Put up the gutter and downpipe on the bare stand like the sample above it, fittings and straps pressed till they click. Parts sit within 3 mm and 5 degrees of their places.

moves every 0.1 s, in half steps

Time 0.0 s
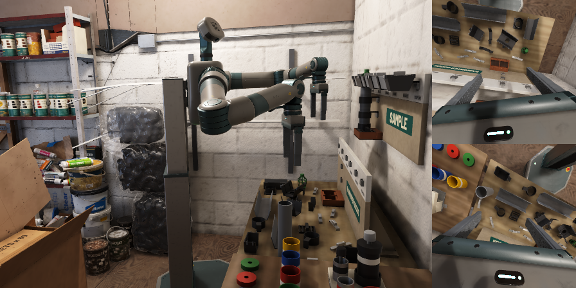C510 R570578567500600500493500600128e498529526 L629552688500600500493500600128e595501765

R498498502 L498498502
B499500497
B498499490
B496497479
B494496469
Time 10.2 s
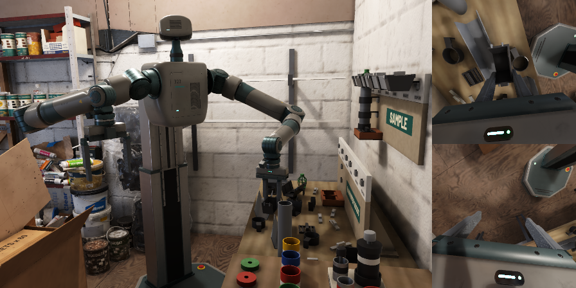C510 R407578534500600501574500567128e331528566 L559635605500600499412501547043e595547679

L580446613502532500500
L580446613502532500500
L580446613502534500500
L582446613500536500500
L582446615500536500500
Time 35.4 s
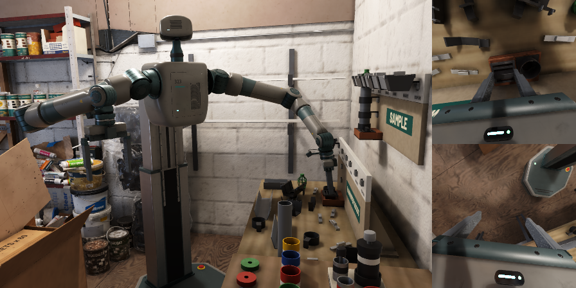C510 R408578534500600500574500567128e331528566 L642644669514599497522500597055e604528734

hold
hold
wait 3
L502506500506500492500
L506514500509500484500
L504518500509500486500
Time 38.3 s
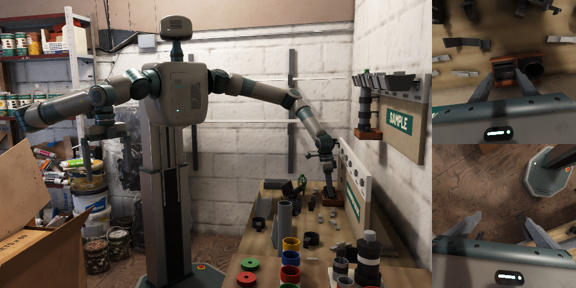C510 R408578534500600500574500567128e331528566 L641645668514599496522500597064e603529733

L445458475502512502500
L416470457502522502500
L399480442502532502500
L389490436502540504500
L387494434504544504500
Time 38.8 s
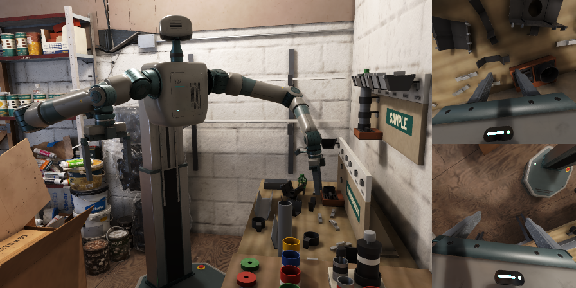C510 R408578534500600500574500567128e331528566 L621640657512599495543499590064e604527732

L387498434504548504500
L387498434502552502514
L389500436502554502500e505512442
L389500436500556504500e506510434
L391500436500556504500e504512432
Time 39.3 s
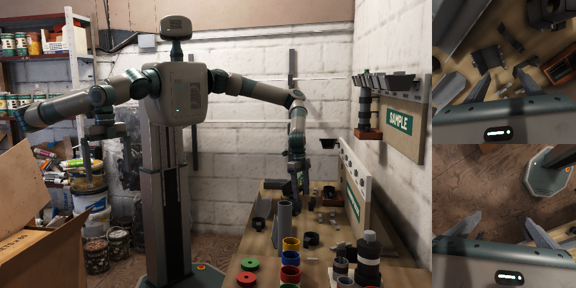C510 R408578534500600500574500567128e331528566 L596640642507599493576499565078e605530720

L391500436500556502500
L391500436500556502500
L391500436500554502500
L389500436498554502500
L389500434498552500500
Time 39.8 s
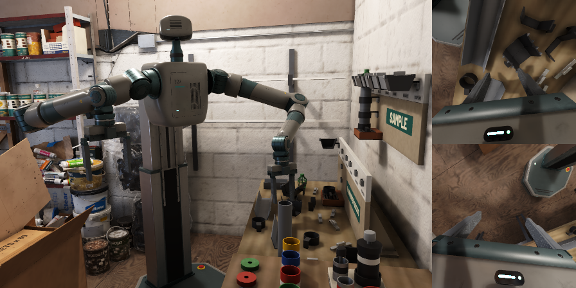C510 R408578534500600500574500567128e331528566 L572641627503599490596500527078e605534703

L385500434498550500500
L386504432498546500500
L389510434498540502500
L397518438498534502500
L422526454498524500500e466526424
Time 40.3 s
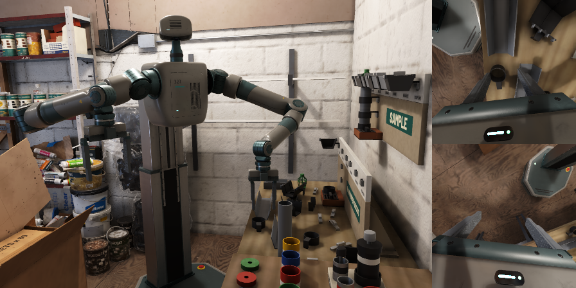C510 R407578534500600500574500567128e331528566 L547643611499599489600500494078e598541681

L448530469498514500500
L475522485
hold
hold
hold
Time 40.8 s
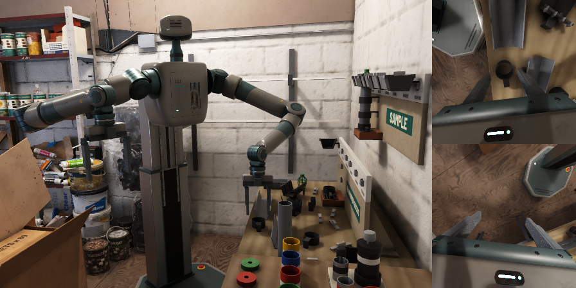C510 R408578534500600500574500567128e331528566 L542647608499599488600500490078e594544674

hold
L500500502
hold
L502500504
L502500504
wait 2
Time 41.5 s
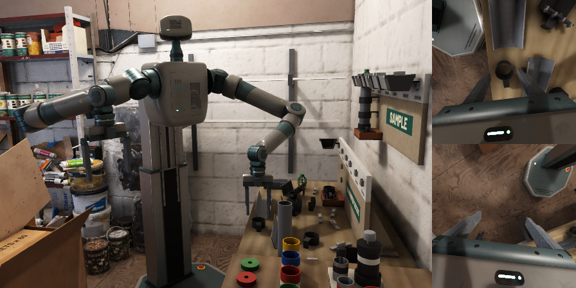C510 R407578534500600500574500567128e331528566 L543647608499599488600500491078e595544674

hold
L502518502
L502536500
L502548500
L502546498
L502540498
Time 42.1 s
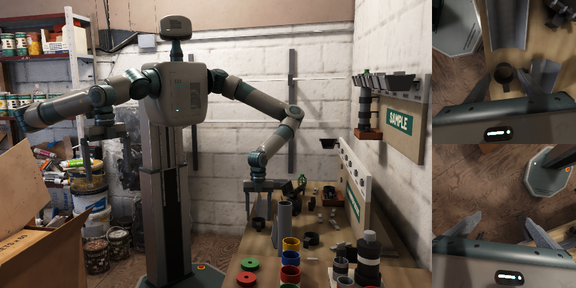C510 R407578534500600500574500567128e331528566 L543654608499599489600500490078e592548673

L500534500
L500520500498500500500
hold
hold
L500498502500500500473
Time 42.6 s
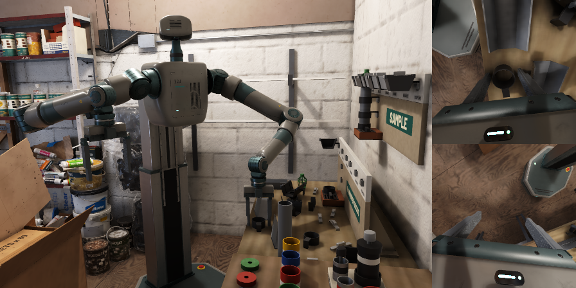C510 R407578534500600500574500567128e331528566 L543659607499599488600500491078e591551673

hold
hold
hold
hold
L500498504500500500492
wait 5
L500496502
hold
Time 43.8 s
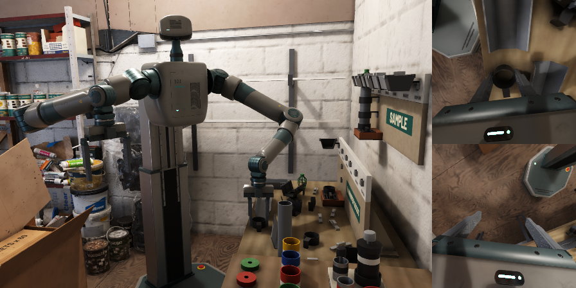C510 R407578534500600500574500567128e331528566 L543659608499599488600500491058e591551673

hold
hold
L500474504
L502446508500498500500
L507412512500490500500
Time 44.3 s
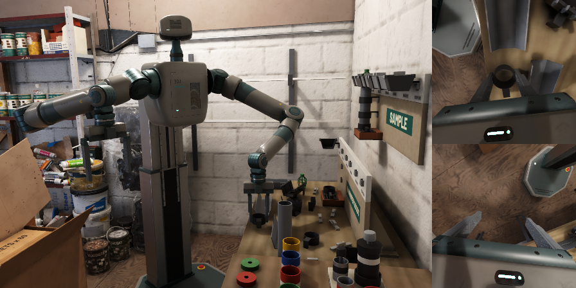C510 R407578534500600500574500567128e331528566 L543653608499599488600500491058e592549674

L517396519500480500500
L546404541502472502500
L575428564502468502500
L598452581502464502500
L605468588502460500500
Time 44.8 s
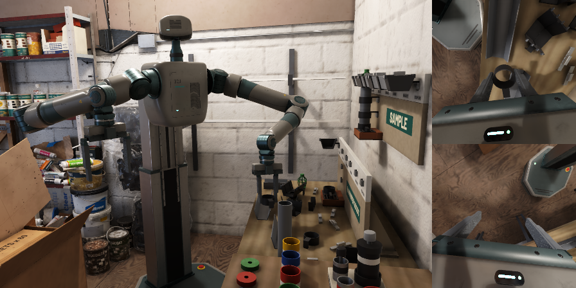C510 R407578534500600501574500567128e331528566 L555637618501599489599501512058e602537688

L609476588504456500500
L609480588504454500500
L607482588502452500500
L609484590502450500500e508464609
L609484590500448498500e502464602
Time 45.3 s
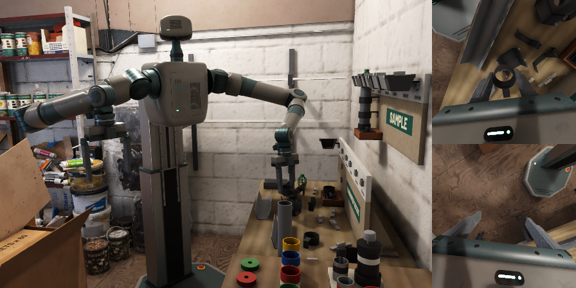C510 R407578534500600500574500567128e331528566 L582632639504600492587501550058e606529715

L609482590500448498500e497466596
L609482588500450498500e493466592
L609482588500450498500
L609482588500450498500
L609482590500452498500
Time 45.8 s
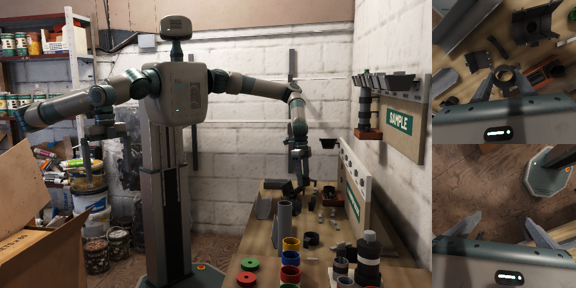C510 R408578534500600500574500567128e331528566 L607628659508600494560500580058e604521736

L609482590500454498500
L609484590500458498500
L607484588498460496500
L605488586498464496500
L600494582500470496500
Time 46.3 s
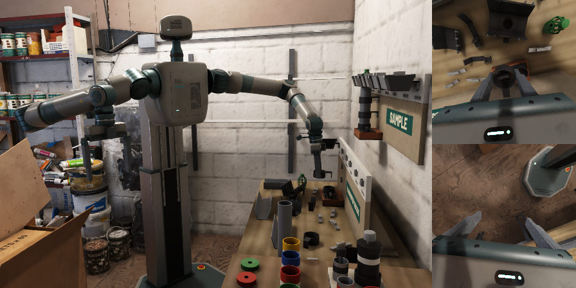C510 R408578534500600500574500567128e331528566 L632625679510599496532500595058e600517750

L588502573500476498500
L565514554500484498500e500498502
L544524536500490498500
L523518517
hold
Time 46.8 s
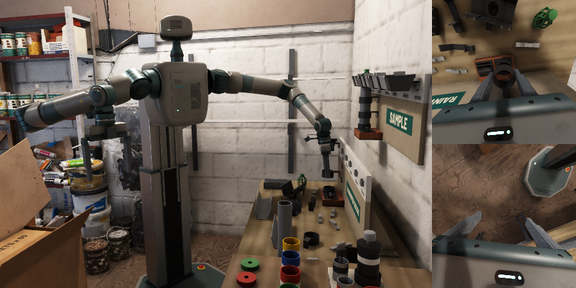C510 R408578534500600500574500567128e331528566 L644629688511599498522500597058e600516752

L500500502
hold
hold
L498498502
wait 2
L496498500
hold
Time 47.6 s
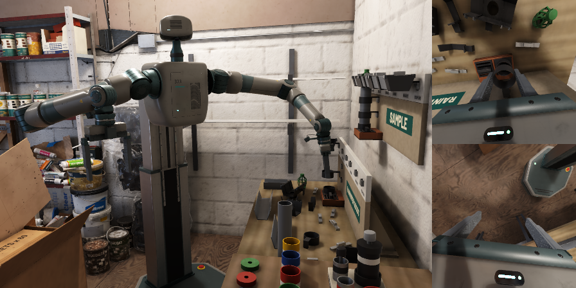C510 R408578534500600500574500567128e331528566 L644629688512599498523500597058e600516752

hold
hold
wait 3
L506498498498498500500
L514500497496496498500
L516506497
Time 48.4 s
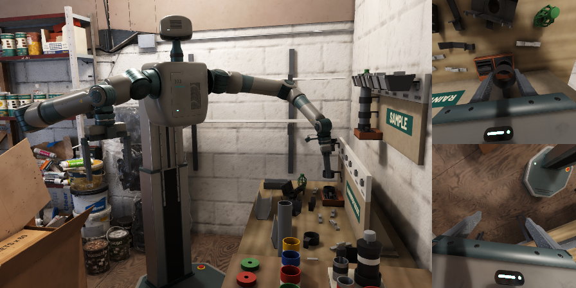C510 R408578534500600500574500567128e331528566 L645629687512599497521501598058e600516752

L510510499
L504516500
L500520500
L500526502
L500528502
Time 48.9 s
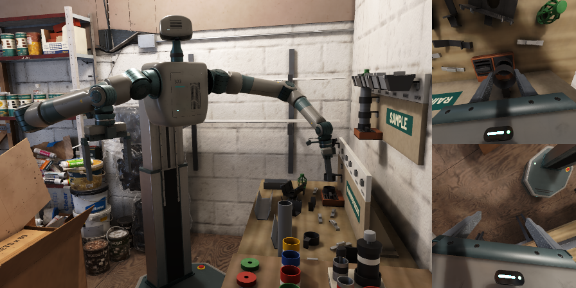C510 R408578534500600500574500567128e331528566 L646634687512599496521501598058e600519750

L498532502
L498532500
L498534502
L498544502
L498546502
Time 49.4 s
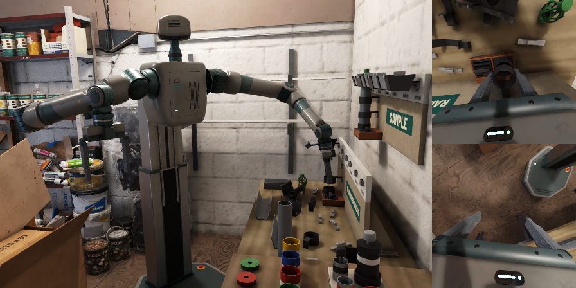C510 R406578534500600500574499567128e331528565 L646637687514599497520500598059e601521747

hold
hold
hold
hold
L498520502
L498502502500502504514
